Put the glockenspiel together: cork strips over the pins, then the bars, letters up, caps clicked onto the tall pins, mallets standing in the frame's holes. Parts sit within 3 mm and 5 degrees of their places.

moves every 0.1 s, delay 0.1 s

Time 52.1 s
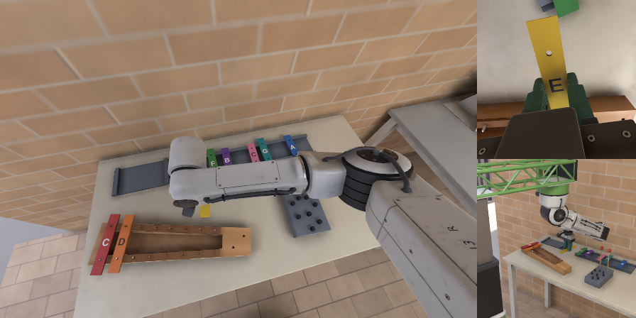C559 R469641297500600500600500508029e553573285

R455500467500502501500e460506497
R455499467500502501500e458505495
R455500467500503500500e457504493
R455501466500503500500e455503491
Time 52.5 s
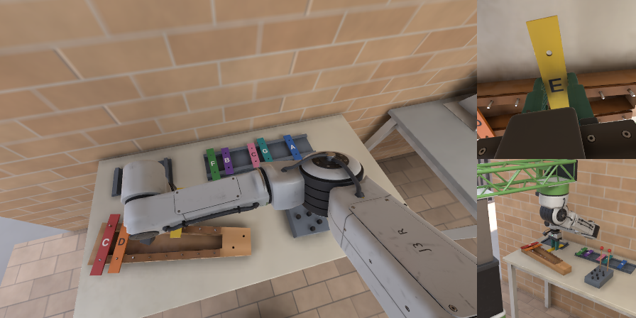C559 R450641282500600500600500504029e535575283

R455501467e455501488
R455502468500501501500e455500486
R458503472500501501500e458499485
R465503477e465498486
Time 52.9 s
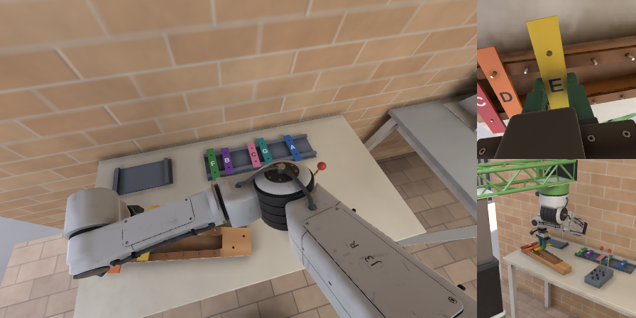C559 R431642269500600500600500502029e516575277

R480501487
R494500495
R500499500
hold
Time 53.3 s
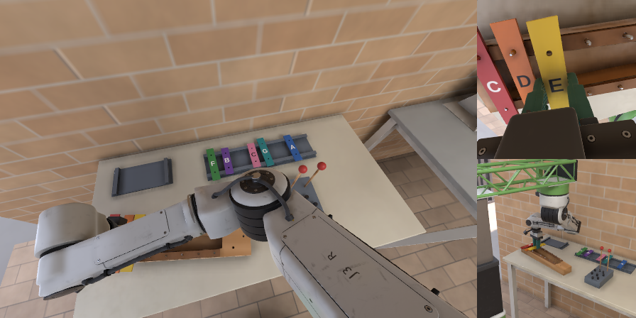C559 R425643265500600500600500502029e511575274

hold
R500502500500501500500
R500504500
R500507500
R500509500
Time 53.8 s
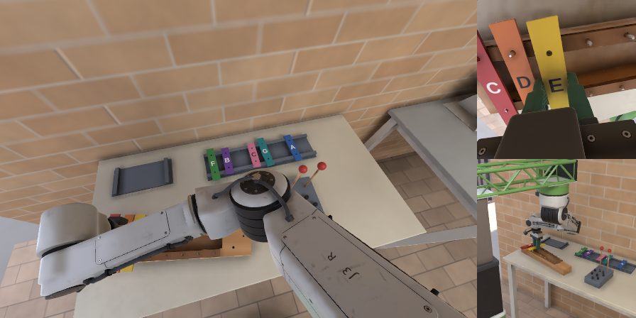C559 R425644265500600500600500501029e511575274

R500510500
R500510500
R500506500
R500502500
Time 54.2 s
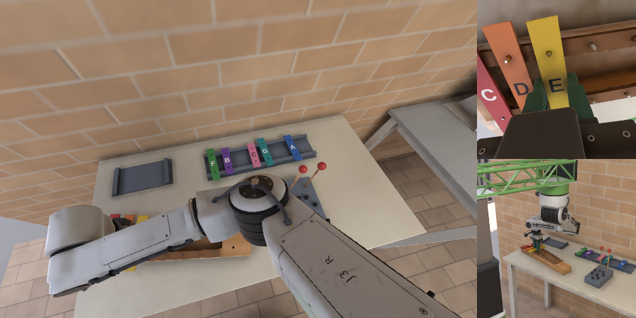C559 R425648265500600500600500501029e510577273

hold
hold
R500499500500500500510
R500499500500500500507
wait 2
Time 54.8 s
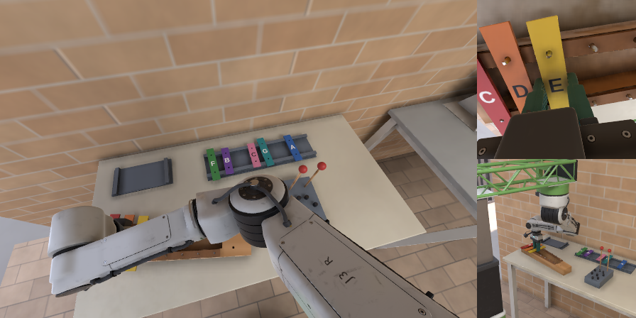C559 R425648265500600500600500501036e510577272

R500493500
R501480500
R507475508500499500506e507489512
R516481522500498500500e517490516
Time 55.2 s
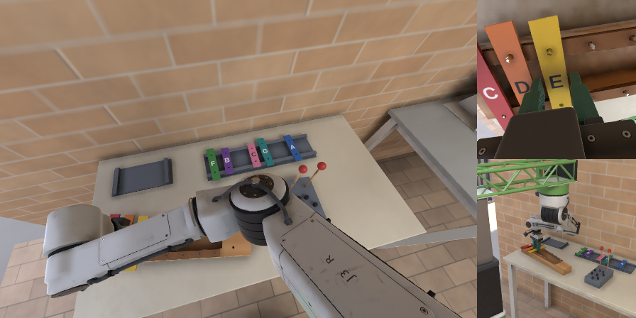C559 R426643266499600500600501501036e512575275

R525491534500496500500e525494516
R530500540500495499500e529496514
R532504543500495499500e530497512
R533505544500496500500e530497511
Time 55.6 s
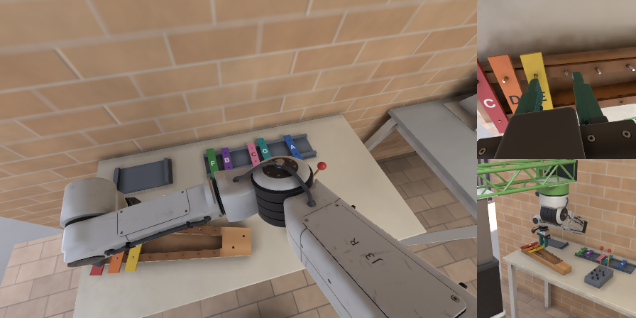C559 R436640281500600500600500507042e524572281

R533504545500496500500e529495510
R533505545500495500500e527495509
R533505544500495500500e525495508
R533505544500495500500e522494507
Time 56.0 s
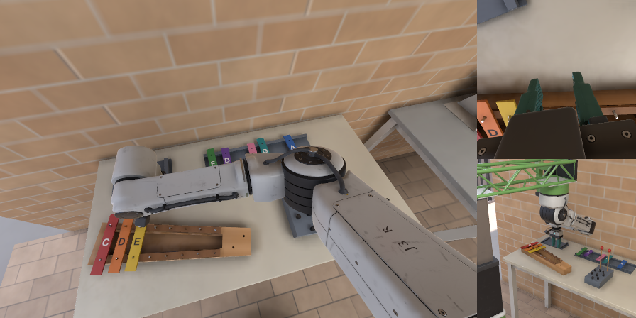C559 R451642300500600500599500514042e536570285

R533504544500495500500e519493506
R533504544500495500500e517493505
R532505544500495500500e514494504
R532505544500495500500e510494504
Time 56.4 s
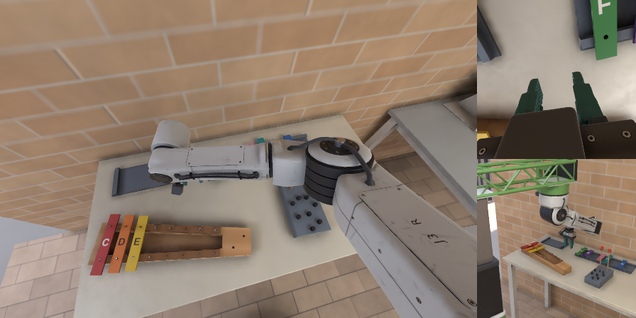C559 R465645319500600500598501522042e543568287

R528503538500496500500e507494504
R522502529501497500500e504495503
R513502517
R505500507
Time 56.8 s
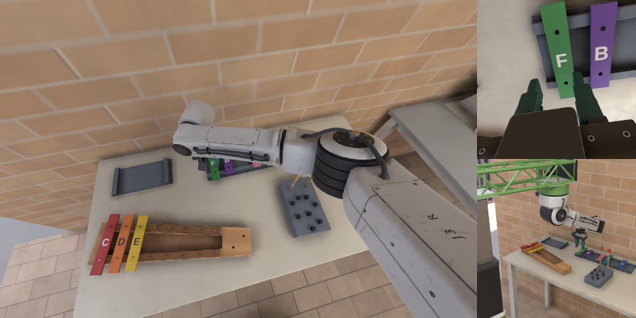C559 R475646334499600500596501527042e545566288

hold
hold
R500500500
R500502500
R499511503
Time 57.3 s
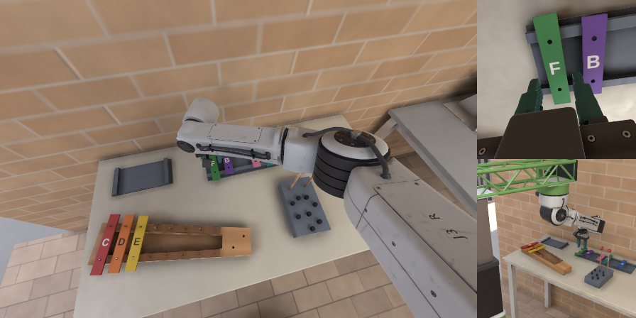C559 R476646335500600500596500527042e545566288

R498520505
R498523504
R499518502
R500510501
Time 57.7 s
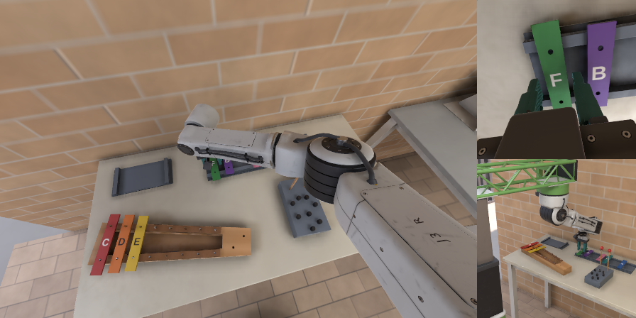C559 R475654337500600500596500527042e540569286

hold
hold
R500500500500501500460
R500500500500500500460
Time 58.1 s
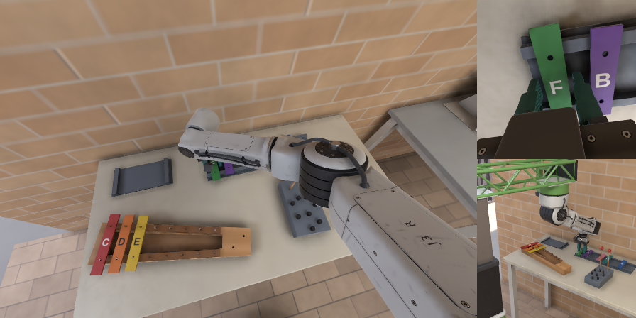C559 R475656337500600500596500527042e539570286

R500499499500500500460
hold
R500500500500500500463
R500500500
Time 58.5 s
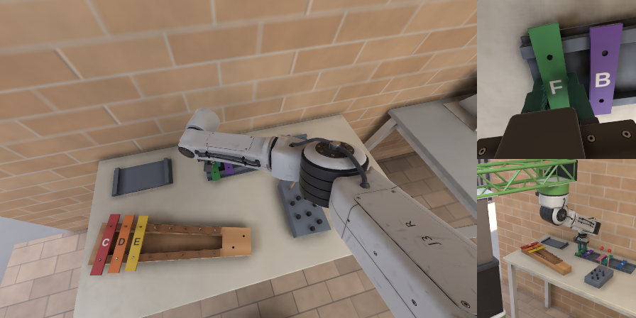C559 R475656337500600500596500527029e539570286

R500498500
R500487500
R499474499e510487508
R497466493
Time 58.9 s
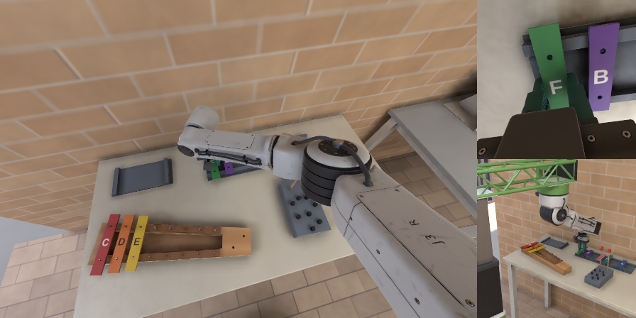C559 R475651337499600500596500527029e542567288

R493466485
R485477472499503500500
R478489462499505500500e500502499
R475497455500505499500e495506497
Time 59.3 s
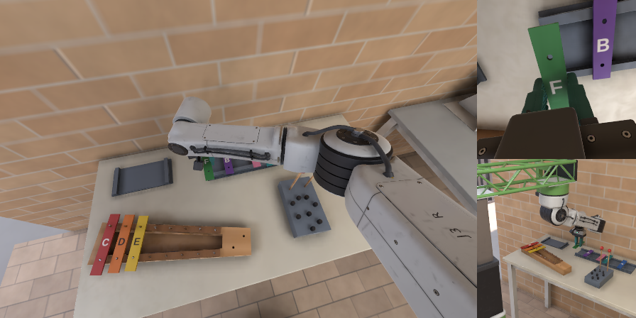C559 R471641328499600500597501524029e546565289

R475499454500505499500e492509495
R474500453500505500500e490511494
R474500453500505500500e488510494
R474500453500506500500e485510493
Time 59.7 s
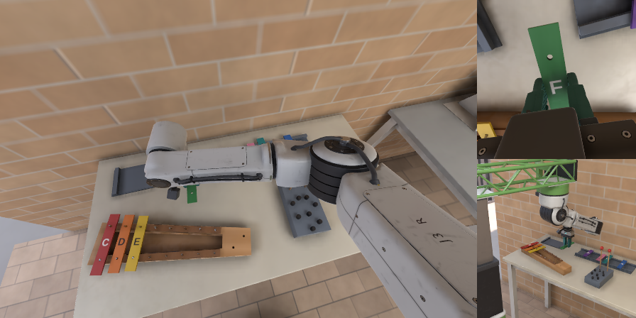C559 R460640308500600500599500517029e543568287

R475500453499506500500e483510492
R474500453499506500500e481509492
R474501454500506500500e478511490
R474502454500505500500e477511489
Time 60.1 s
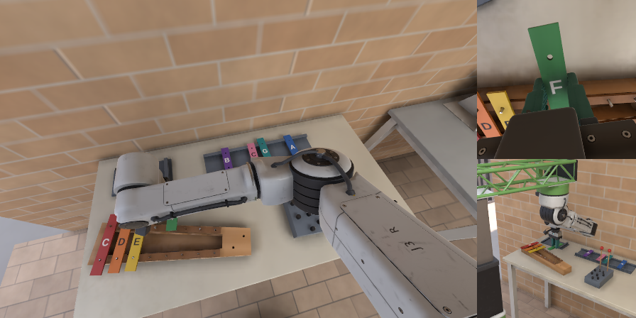C559 R447641285500600500600500506029e533574283

R475503454500503500500e476509489
R478503458500503501500e477507489
R482502466
R489501480
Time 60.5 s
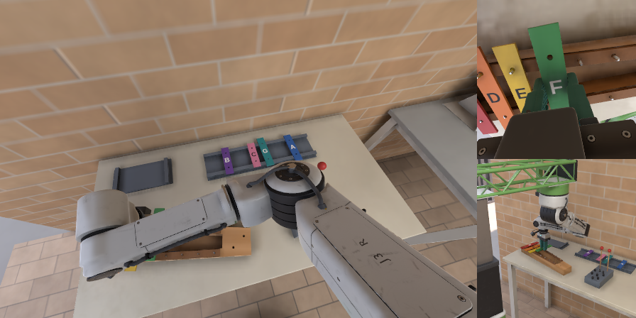C559 R438642268500600500600500502029e523577278

R496501493
R500500500500501500500
hold
R500499500
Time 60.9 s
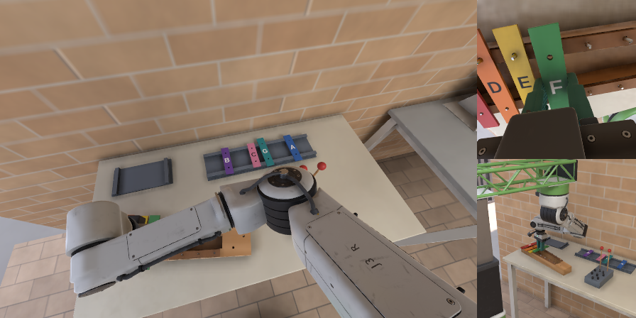C559 R437643266500600500600500501029e522578277

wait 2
R500502500
R500505500
R500508500
R500510500
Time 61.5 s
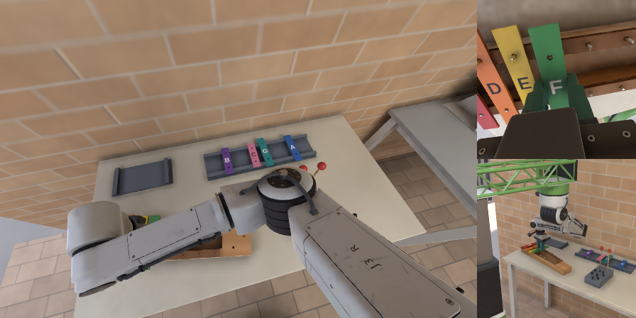C559 R437644266500600500600500501029e522578277

R500511499
R500510499500499500500
R501506500
hold
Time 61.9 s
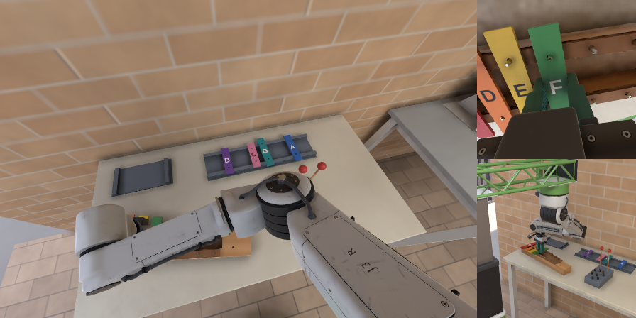C559 R437649266500600500600500502029e522580275

hold
hold
R500499500500500500510
R500499500500500500507
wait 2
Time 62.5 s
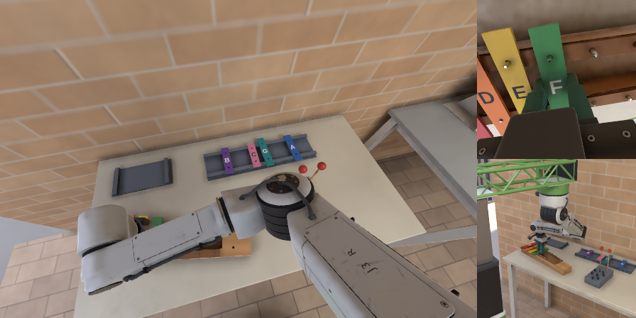C559 R437649266500600500600500502033e522580275

hold
hold
R500493500
R500480500e500491507
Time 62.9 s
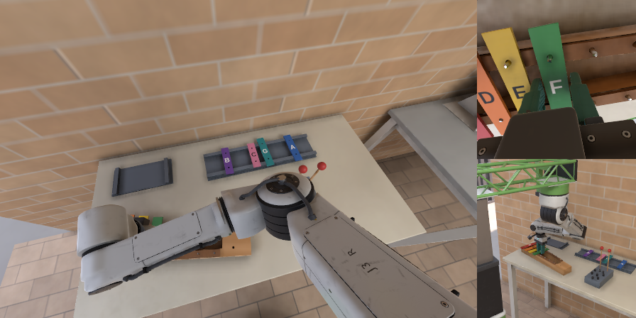C559 R437648266500600500600500502036e522580276

R508474507
R521480519500499500503
R532490529500498500500
R538498534499497500500e538495512
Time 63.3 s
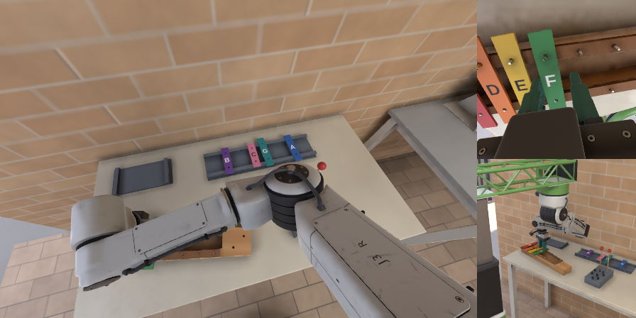C559 R443639272499600500600501503036e531577280

R540502536499496499500e540494510
R541503538500497499500e539495507
R541504537500497500500e539495505
R542504538500497500500e538493504
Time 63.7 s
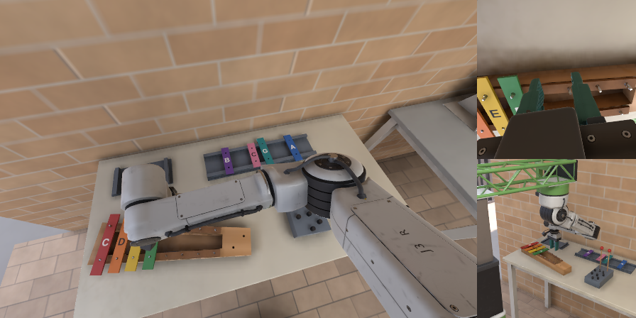C559 R460640287500600500600500508039e548574284

R542504538500497500500e534492503
R541503538500497500500
R541503537500497500500
R541503537500496499500
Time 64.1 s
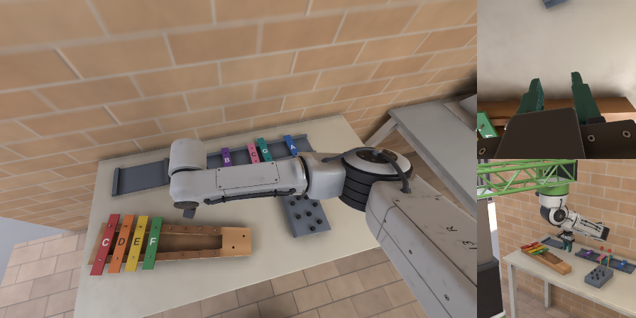C559 R478642304499600500599501513039e562571284

R541503538500496499500e526489500
R541503538501497500500e524489500
R542503537501497500500e522490499
R542503537500497500500e518491499
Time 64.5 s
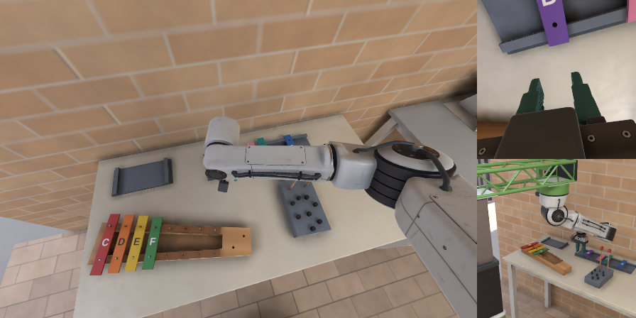C559 R493643318500600500598500517039e570568284

R541503537500497500500e514492499
R541503538500497500500e511492500
R541503538500497500500e508492501
R540503537500497500500e505493502
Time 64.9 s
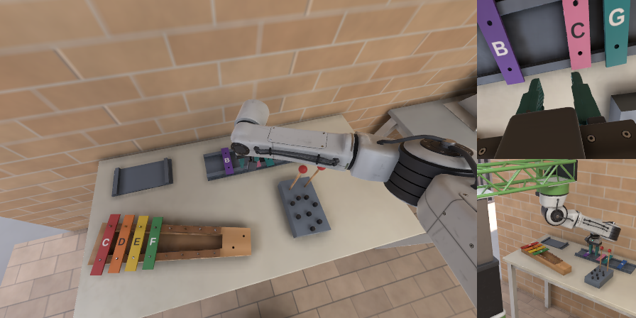C559 R513645337500600499597500523039e578564284

R536502532501497500500e503494502
R527501525
R517501515
hold
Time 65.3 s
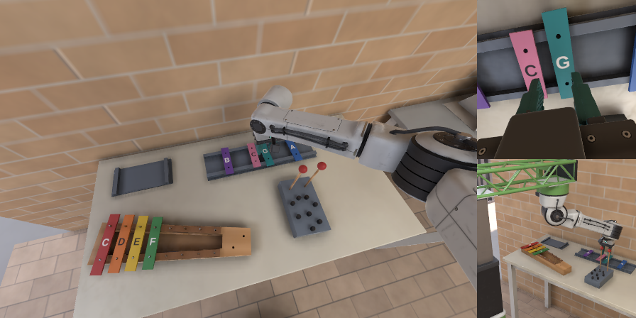C559 R527646349499600500597501526039e578562285

R501500501
hold
hold
R498510503500499500500
R497520506
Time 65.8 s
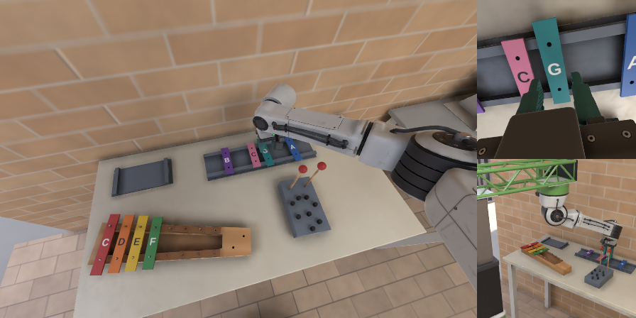C559 R528647350500600500597500526039e577563285

R497523505500499500500
R500518502
R500510500
R500503500
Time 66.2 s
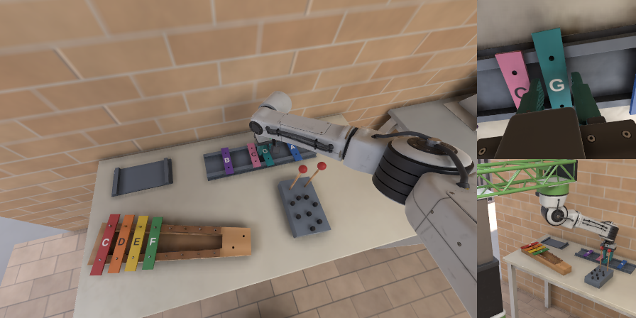C559 R527656352500600500596500527039e572567285

hold
R500500499500500500461
hold
hold
R500499500
